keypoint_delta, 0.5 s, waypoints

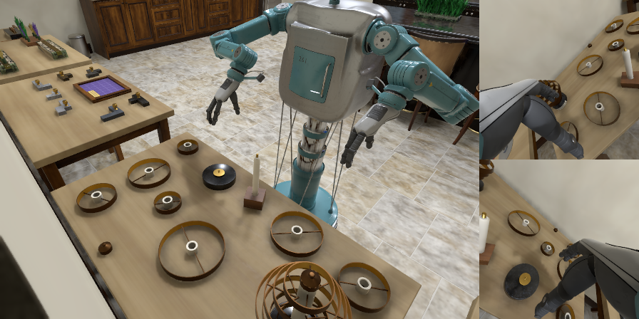R -49 510 925, 0 100 0, -77 0 -64, 96, tips 15 -12 123, 21 106 124, 4 106 125. L 323 446 613, 0 100 0, 77 0 64, 96, tips 15 12 123, 21 -106 124, 4 -106 125. Base. Camera 1542, 0 61 79, 100 -1 0

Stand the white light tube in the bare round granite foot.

R500500500 L501501499 B610520526
